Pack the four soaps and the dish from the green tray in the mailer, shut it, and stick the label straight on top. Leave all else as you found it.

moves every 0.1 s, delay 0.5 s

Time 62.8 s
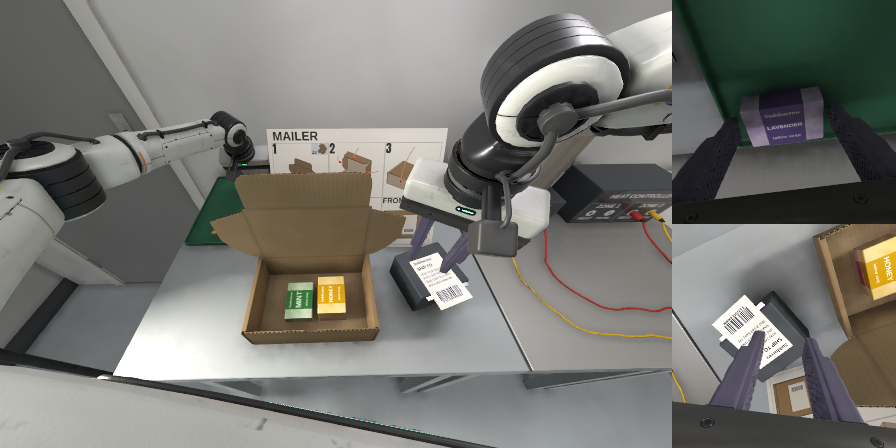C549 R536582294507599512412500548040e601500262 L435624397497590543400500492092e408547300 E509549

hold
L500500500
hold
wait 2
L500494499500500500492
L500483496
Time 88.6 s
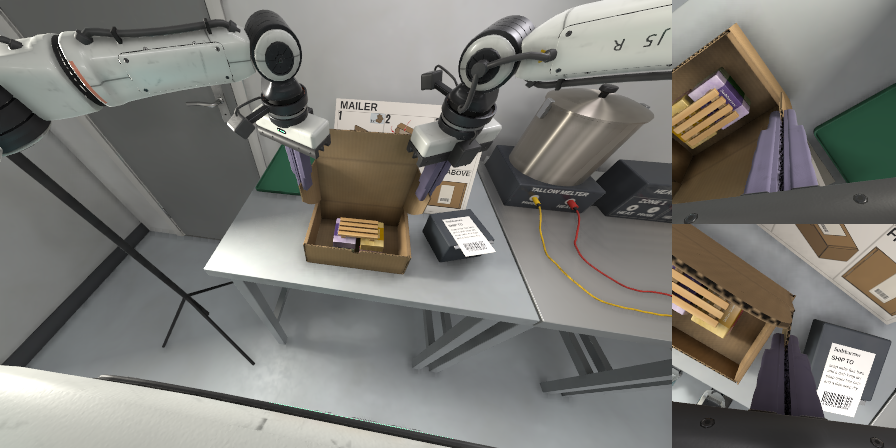C549 R545586337502598521597493522002e591498268 L481585345504598521412494547002e410522300 E509549

R494506495508514504500e499495497 L504505494507486495500
R496508492511510502500e502498497 L501508492511490495500
R498511490514506500500e507504499 L500510490514494496500
R499514488515503499500e510512503 L499512489516497498500
R500516488516501499500e511521508 L498514489516499498500
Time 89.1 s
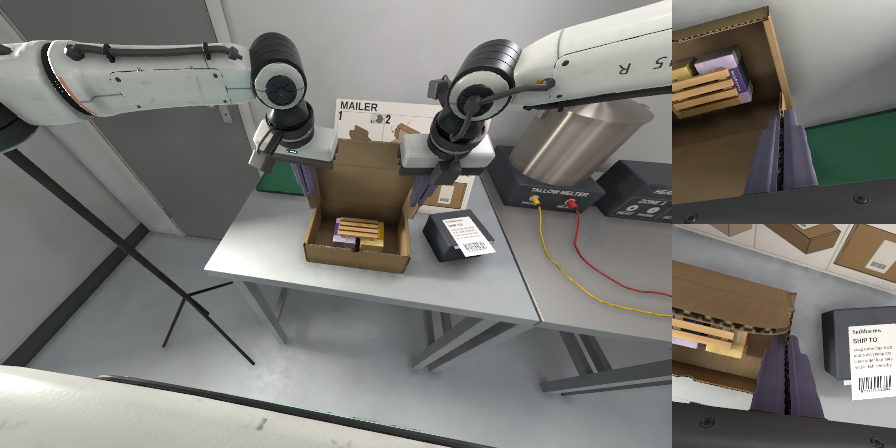C549 R540588334505595532599499490002e590495267 L485588342505595532401499517002e409522299 E509549

R500516489516501498500e506522512 L498515491517499498500
R500516492517501498500e495522516 L497515492518499498500
R500517492517501498500e489523519 L497516493517499498500
R500516493514501499500e486524519 L499513495515499498500
R500513495510501499500 L499510497511499498500
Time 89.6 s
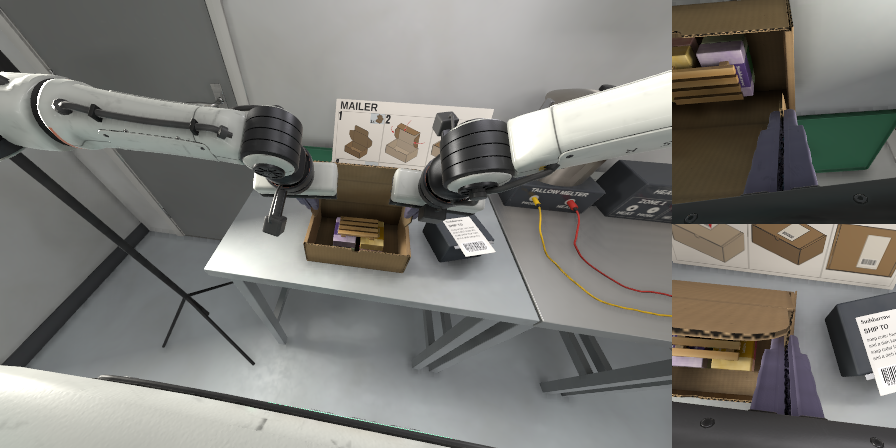C549 R539594329508581557598503482002e593499268 L485594336508582557400504509002e405525298 E509549

R500508497506500500500 L500505498507499499500
R500504498502500500500
hold
hold
hold
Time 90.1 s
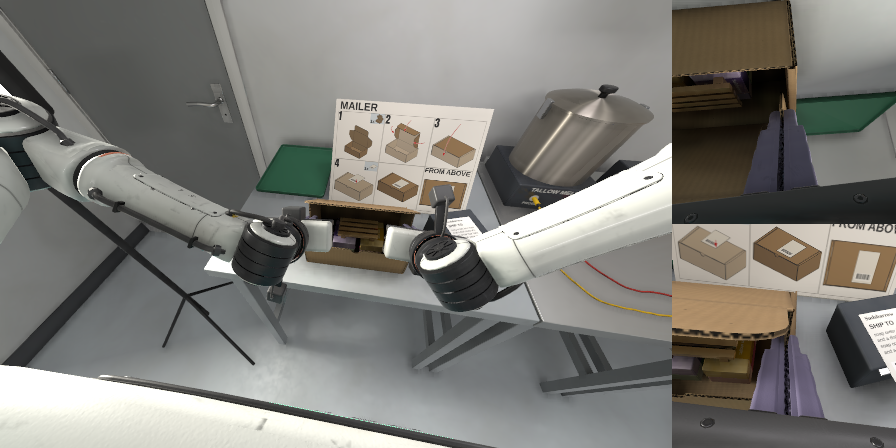C549 R538601326511560579598505482002e587511277 L484602333511561579401505510002e409535301 E509549

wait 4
R500501499500500500540 L500498500501499500540
R500501499500500500540 L500498500501499500540
R500501499500500500540 L499499500501500500540
R501501500500500500540 L500500500500500500540
R500500501500500500540 L500501500500500500540
R501499501500500500523 L500501500500500500533
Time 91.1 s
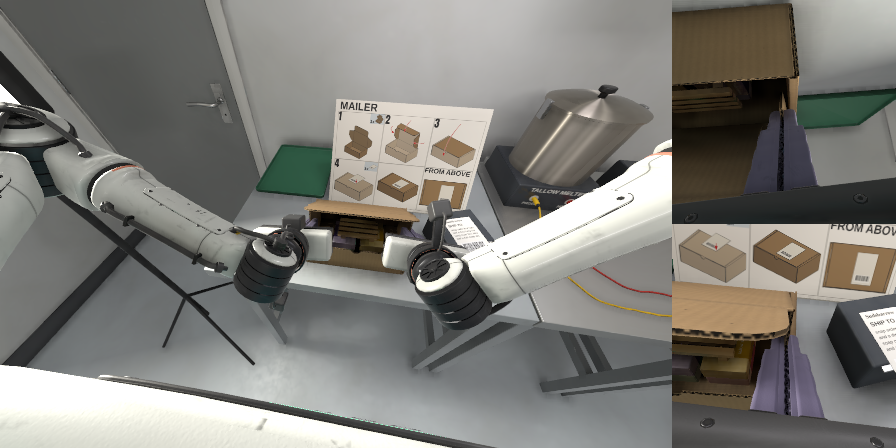C549 R538602325511559580598505482002e587513278 L484602332511559580401505510002e410536301 E509549

hold
R500500500
hold
hold
hold
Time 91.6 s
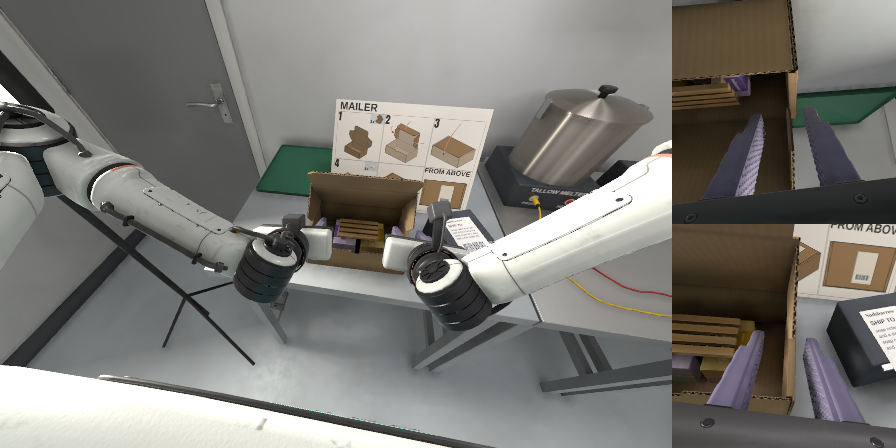C549 R538602325511559580598505482055e587513278 L484602333511559580401505510042e410536301 E509549

hold
R500498496496499500500 L499498497497500501500
R501494488488498500500 L498495492492501502500
R502489482482499501500e516470477 L496492487487502504500e490479496
R503487479478500503500e518467472 L494491483483503506500e488475492
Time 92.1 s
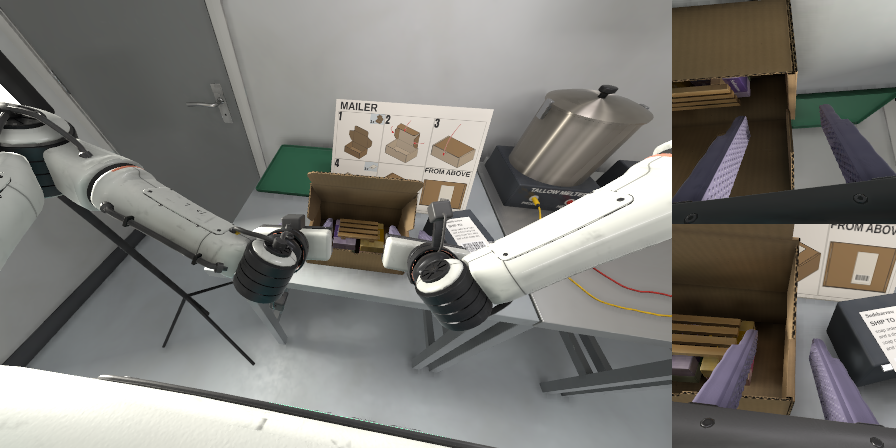C549 R538602325511559580598505482055e587513278 L484602333511559580401505509075e410536301 E509549

R504488482481506509500 L494489484483506506500
R506491490487515515500 L492489489486510507500
R510494496491521518500 L490490494491514508500
R511495498493522518500 L489491498494517508500
R511495497493522518500e523506482 L489491500495519508500
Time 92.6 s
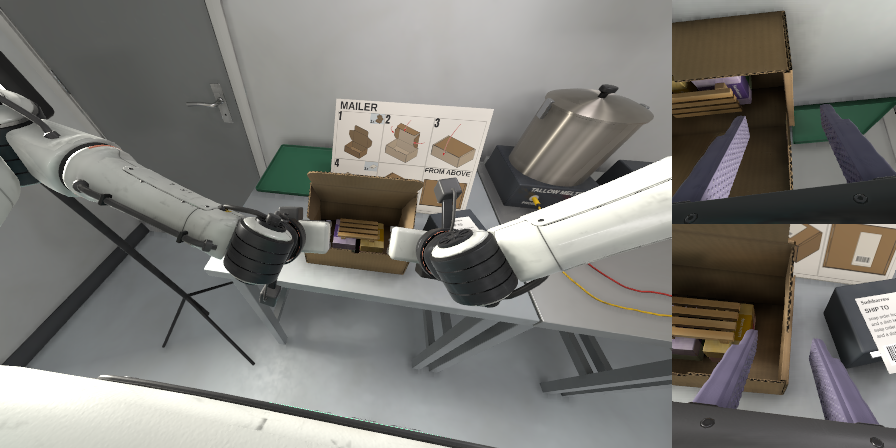C549 R539598318509577563598503483055e593502269 L482599327509573568401501512075e406529299 E509549

R511494497493523518500 L488491501495519508500
R510494498493523518500 L488491502495519508500
R510494498493523518500 L489491502496519508500
R510494498493522518500 L489491502496519508500
R509494499493522518500 L490491502496519509500e494492492
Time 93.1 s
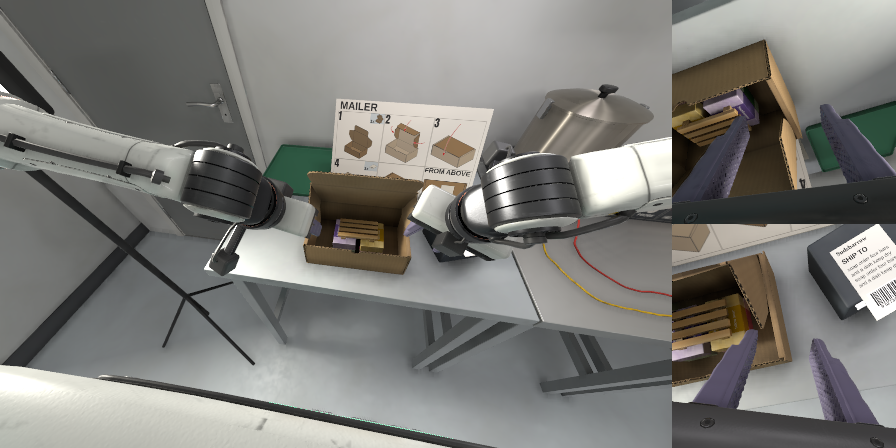C549 R544594315501589546581527447055e607503259 L477593324514585551408491539075e394522291 E509549

R508493499493523518500 L492490503496519509500
R508493500493523518500e515509481 L494491503495519508500
R507492502494522518500e512508482 L495491504495518508500
R505491504494522518500 L496491505496519508500
R503492505495515520500 L498490505496519509500
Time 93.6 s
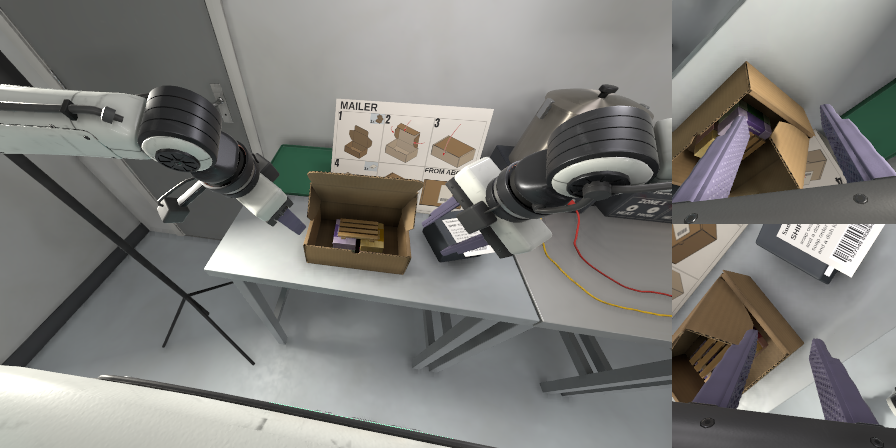C549 R549591314487592536538539416055e619510248 L471588325517591538430484570075e386519284 E509549

R500490506501501523500 L499490506496519509500
R498488507506491525500 L500490507496519508500
R497487509508488525500 L500491507496519508500
R496486510509488525500 L500491507496519508500
R495485510509488526500 L501491507496518508500
